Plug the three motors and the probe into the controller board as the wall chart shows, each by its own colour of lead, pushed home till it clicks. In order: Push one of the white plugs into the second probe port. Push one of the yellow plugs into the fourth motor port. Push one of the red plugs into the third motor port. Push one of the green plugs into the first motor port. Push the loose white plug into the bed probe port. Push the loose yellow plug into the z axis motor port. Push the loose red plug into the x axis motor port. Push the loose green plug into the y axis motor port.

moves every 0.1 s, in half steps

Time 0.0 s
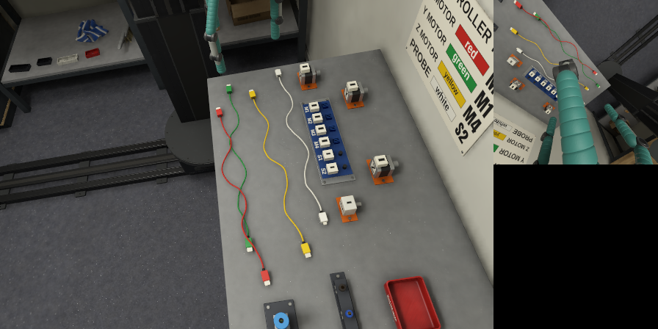C560 R483611375500600499401500488128e454517423

hold
R500504500
R500512500e500512500
R500524500e500526500
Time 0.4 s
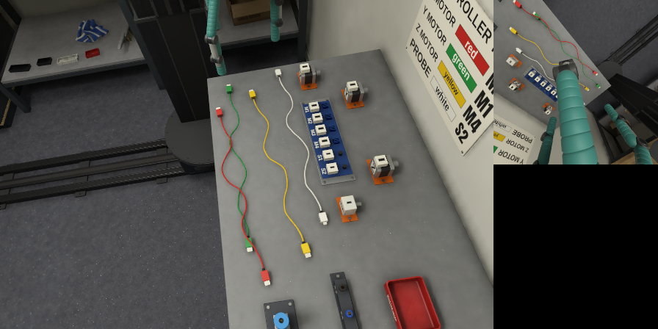C560 R483613376500600499401500488128e454518423

R500536500e500538500
R500546500e500542500
R500552500e501544499
R500546500e501542499
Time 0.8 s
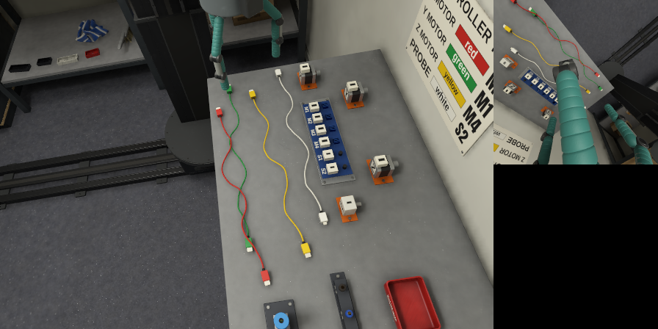C560 R483623376500600499401500488128e454527423

R500540500e500540500
R500540500e500540500
R500542500e500540500
R500542500e500540500
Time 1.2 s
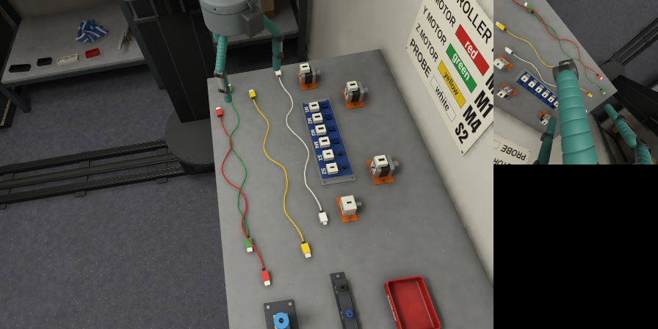C560 R483633376500600499401500488128e454536423

R500538500e500540500
R500538500e500540500
R500538500e500540500
R500540500e500540500
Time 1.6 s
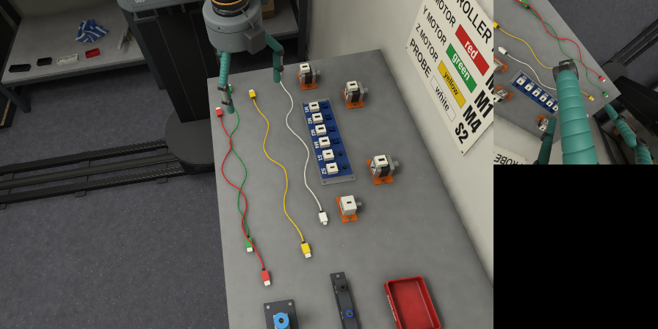C560 R483641376500600499401500488128e454545423

R500540500e500540500
R500540500e500540500
R500540500e500540500
R500534500e499538501
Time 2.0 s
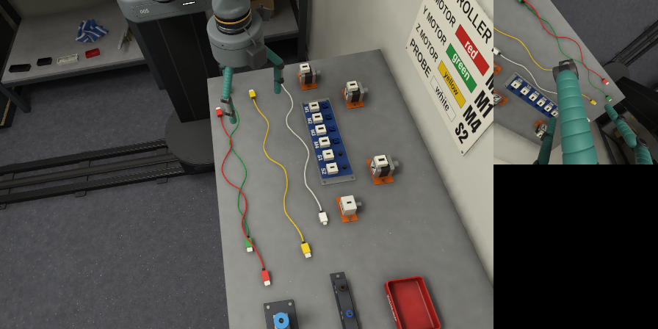C560 R483650376500600499401500488128e454554423

R500526500e497538503
R500514500e497524503
hold
hold
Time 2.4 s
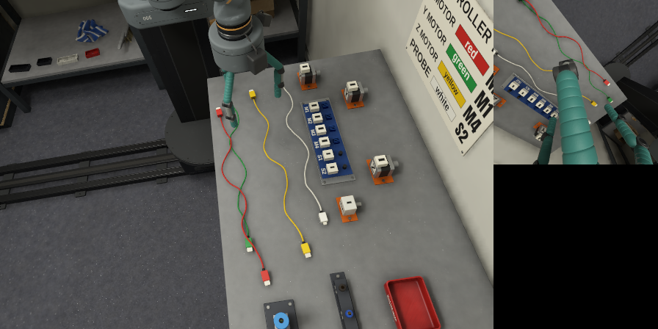C560 R483652376500600499401500488128e454559424

hold
hold
hold
R515508487499502499460
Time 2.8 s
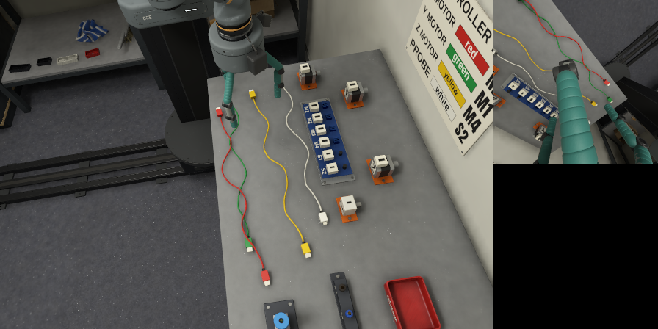C560 R483653375500600499401500488128e454559423

R530514473495508493460
R542518463488522484460
R544518459481534474460
R545518460476540467460
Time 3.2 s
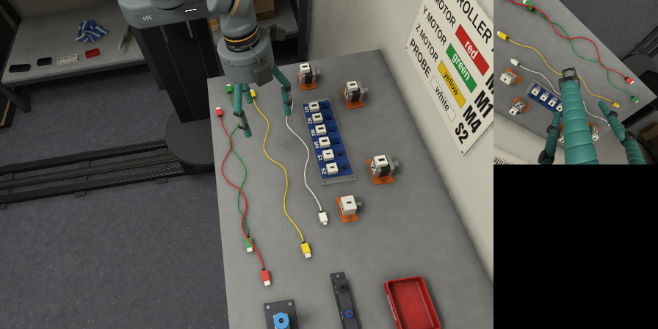C560 R492657367513598488401514506099e455560422

R548518457473544464460
R549518456472546463460
R551518457473546461460
R548518457473546461500
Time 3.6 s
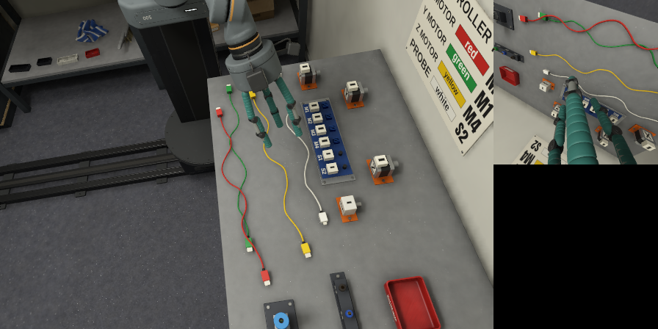C560 R502661357530587462416543532063e456559425

R545518457472546463500
R542520457472548466500
R539522457473548464500
R544524459472546463500
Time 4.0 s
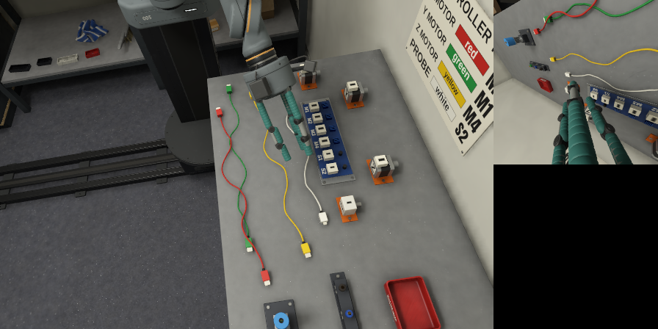C560 R511665348532568434445570546045e465565422

R542528460472544463500
R541532462473546464500
R535538462473546464500
R530546462476540470500
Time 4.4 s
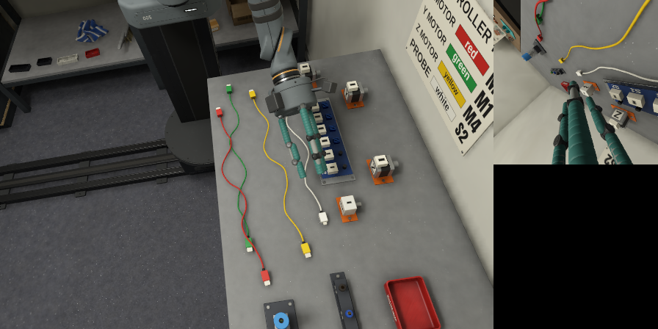C560 R519673339522546414481589542045e484582419

R523554464481530477500
R513548471488518486500
R506538481
R501518490
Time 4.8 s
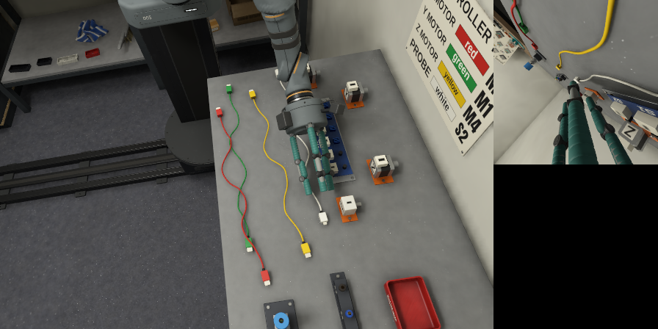C560 R522682333515538409493593537045e493600417

R501506499
hold
R501500501
R500500497500500500484
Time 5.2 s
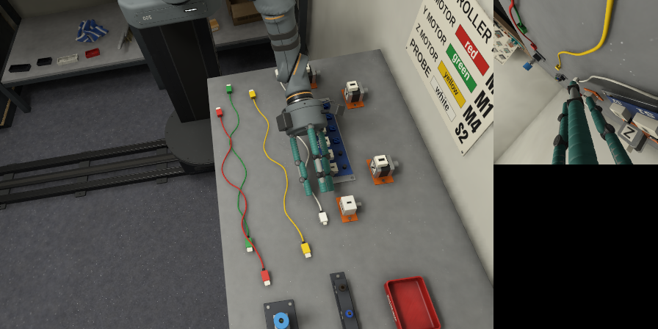C560 R522683333515538409493593537045e493601417

R499504483
R500510467
R500518456
R501522452
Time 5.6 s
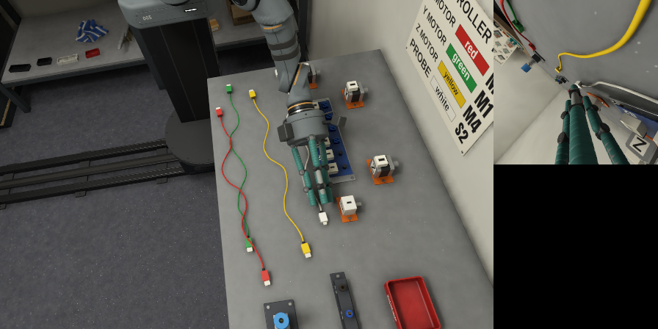C560 R522685326515538409493593537029e491605414

R501522463499498499500
R502520480499498499495
R503514494
R501508499
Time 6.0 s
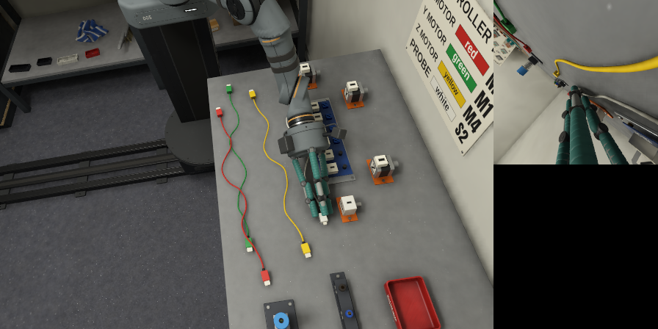C560 R522689322516537408494593536024e490611411

hold
hold
R500500500500500500483
hold
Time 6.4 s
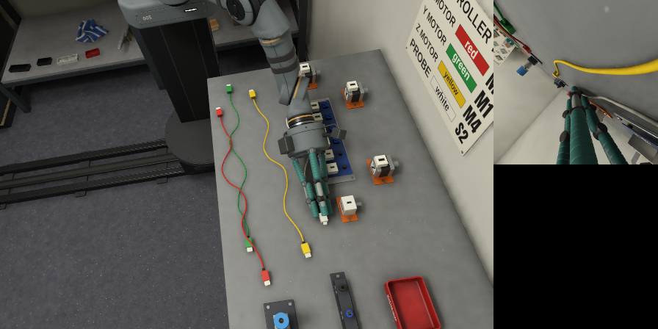C560 R522689321516537408494593537021e490611411

hold
hold
hold
hold
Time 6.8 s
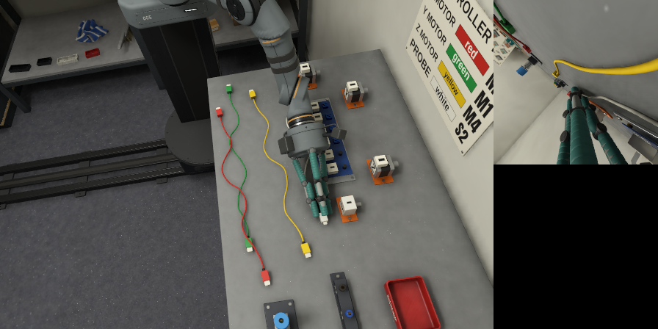C560 R522689322516537408494593536019e490611411

hold
hold
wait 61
R500478506
R500456511500496503500
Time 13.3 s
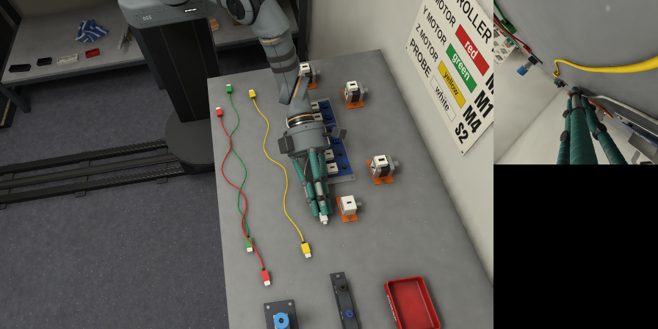C560 R522687322516537408494593536019e490609411

R502444515497482519500
R503444514493464537500
R503452511489454547500
R503462511485448552500
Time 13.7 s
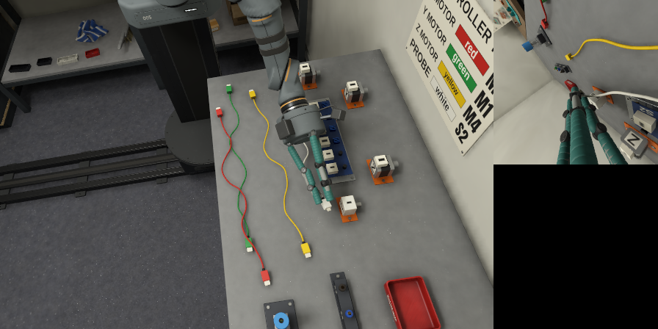C560 R523676325527538412465589528019e484596411

R506466514482446555500
R506466514480446557500
R506466517481448559500
R506468520481448559500
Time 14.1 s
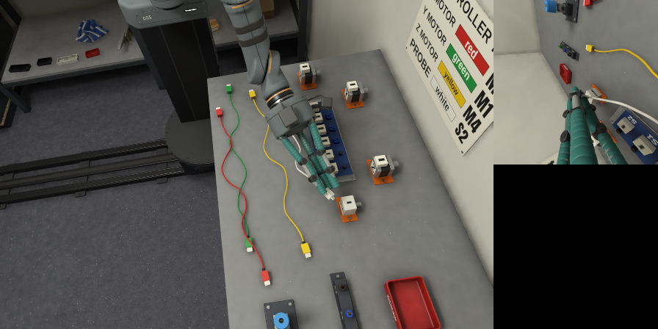C560 R525668329543542420426567495019e475585409

R508472524483450560500
R508476527487450561500
R508480529490452561500
R507486531493452561500
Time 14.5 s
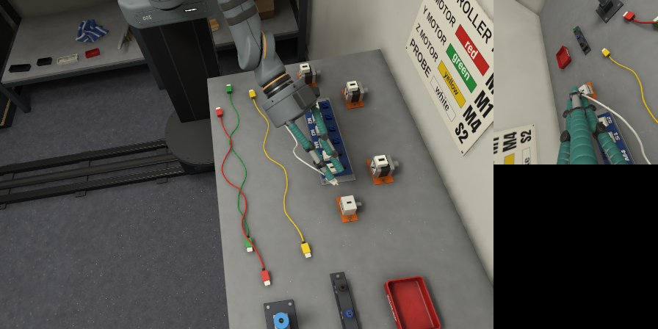C560 R526663334548556433413526459019e469575413

R510492534494454560500
R511498535498454558500
R513502536500452559500
R508506532501452558500
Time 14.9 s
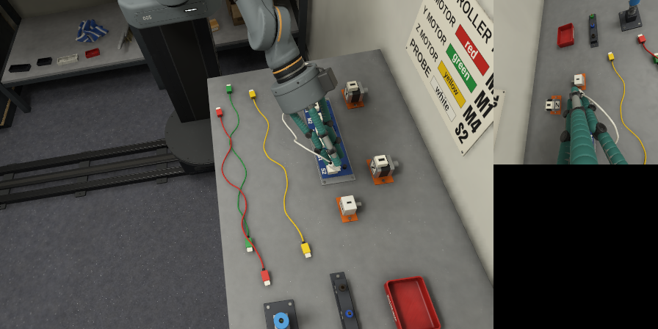C560 R529662342540575448430488429019e471571418

R504512531501452558500
R504516528500452557500
R505522527500450557500
R505526527499450554500
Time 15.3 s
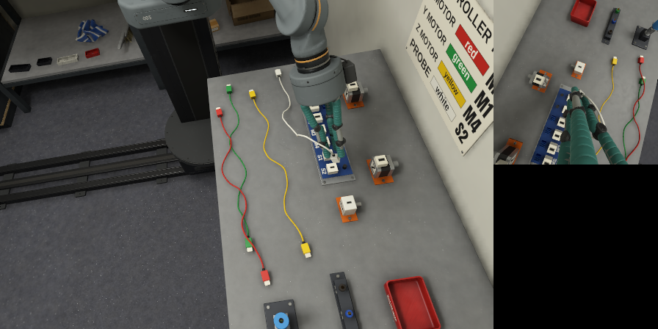C560 R530665348521589460471466410019e479577418

R504534525496452551500
R502538521496458545500
R504542520497474527500
R503540514499490510500
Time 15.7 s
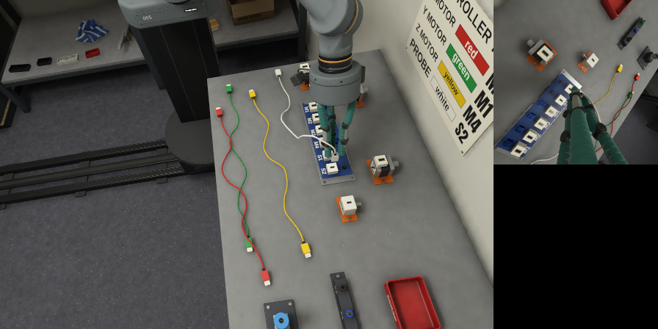C560 R531673352504592462510462408019e487586419

R502524507
hold
hold
hold
hold
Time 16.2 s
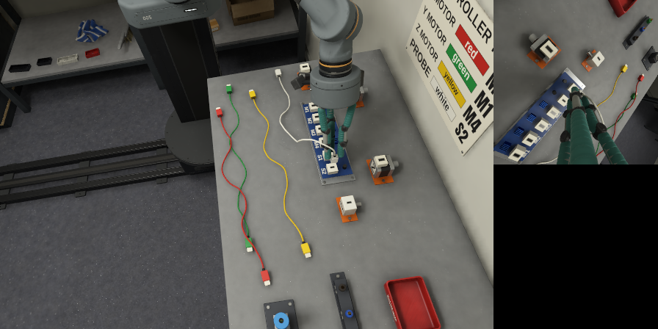C560 R531676353504592462511462408019e488587419

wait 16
R500502500
R500506500
R499508499
R499510499499500501500
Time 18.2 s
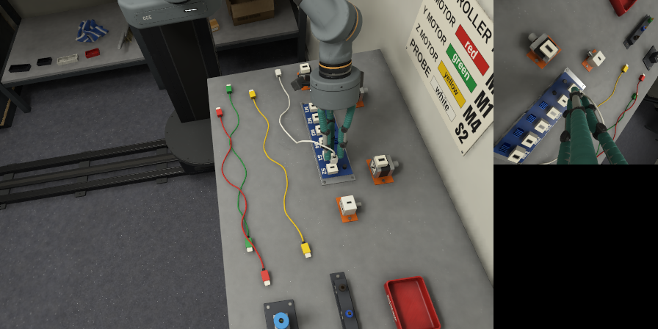C560 R531677353504592462511462408019e488588419

R499510499
R500510500
R500510500
R500510500
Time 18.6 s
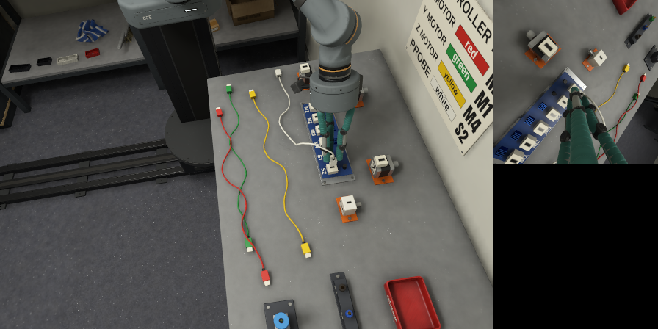C560 R531679353503592462511461408019e489589419

R500510500
R500510500
R500510500
R500510500
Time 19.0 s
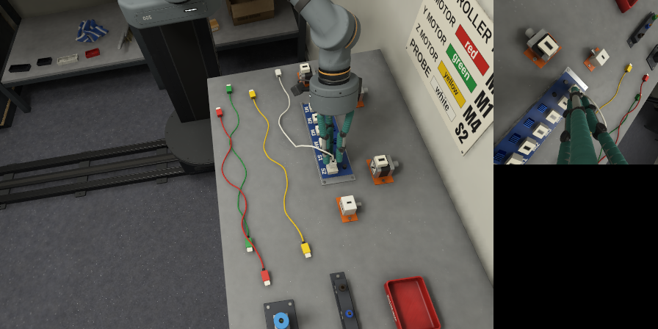C560 R531681353503592461511461408019e489590418

R500512500
R500514500
R500518500501500501500
R500522500
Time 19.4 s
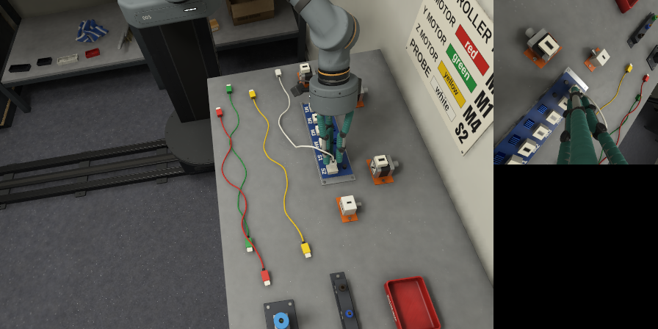C560 R531682353503592461511461409019e490591418

R497526500
R497528500
R497526500
hold
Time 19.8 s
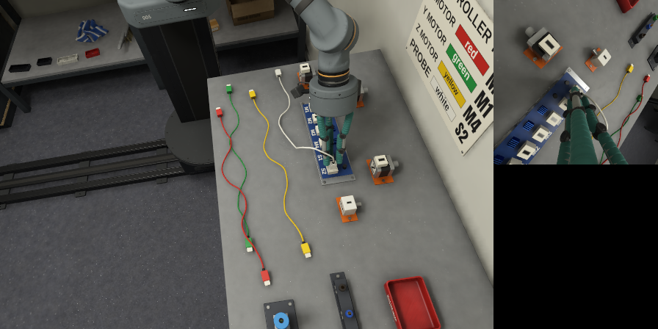C560 R532683353504592460511460409019e490591418

hold
hold
hold
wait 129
R497518500
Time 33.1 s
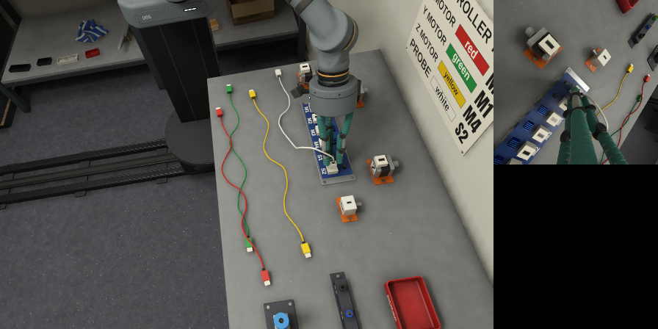C560 R532683353504591460511460409019e490591418

R499510501
R499504501
R500500500503500503510
R499500501501500501509
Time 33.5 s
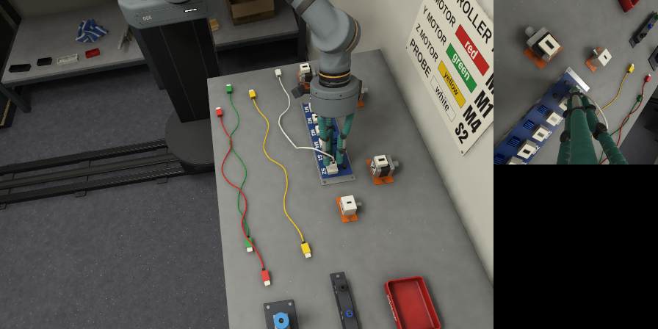C560 R532683353503592461512461409021e490591418

hold
R500500500
hold
hold
R500480508
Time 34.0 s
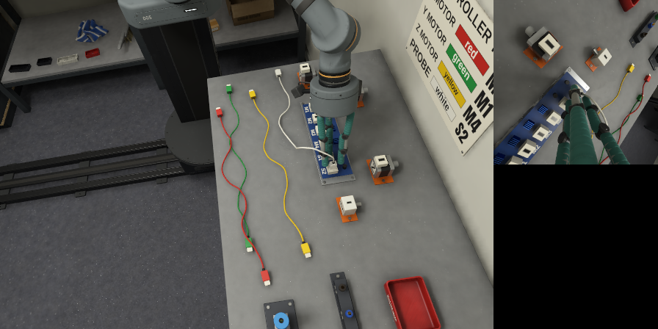C560 R531683353503592462511461408028e490591418

R498456517
R497428527501504496500
R496412531502512489517
R495416526506528473500
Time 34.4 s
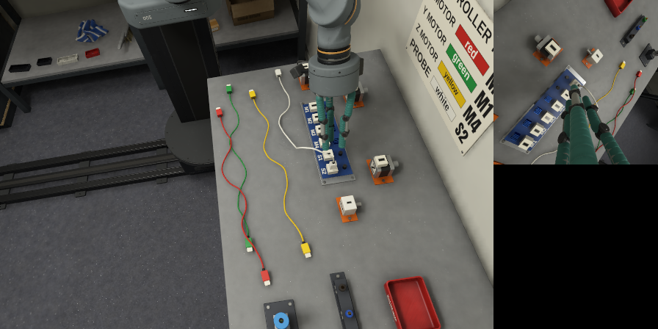C560 R531669358506592462506461408028e486580423

R492432512508546459500
R483448492508556453500
R474460476506558452500
R469474466505558453500
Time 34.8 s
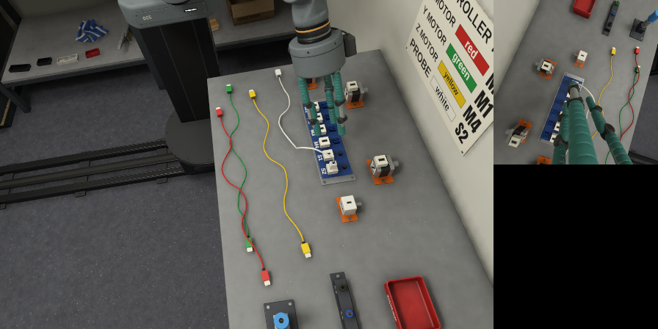C560 R528656358522589460459471413045e474567426

R467482459505558453500
R467490456502558453500
R467494453501558452500
R468498455499556450500
